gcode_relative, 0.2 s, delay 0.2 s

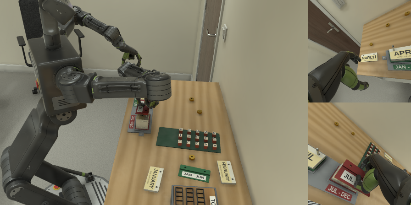R 378 -154 96, -6 4 -100, 87 -50 -7, 10, tips 18 29 106, 18 64 108, 6 45 63, -10 42 56, -22 42 51. L 448 200 145, -1 0 -100, -100 0 1, 73, tips 15 -3 124, 24 -91 125, 7 -91 125, -10 -40 66, -21 -39 60. Base. Camera -131 -1176 880, 39 74 -55, 89 -45 3

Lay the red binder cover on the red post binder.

T1 G91 G1 X-0.5 Y-0.3 Z0.2 A0.0 B0.0 C0.0 S0.0
T2 G91 G1 X-0.5 Y-0.3 Z0.3
M100 (base) 0.2 0.2 0.0
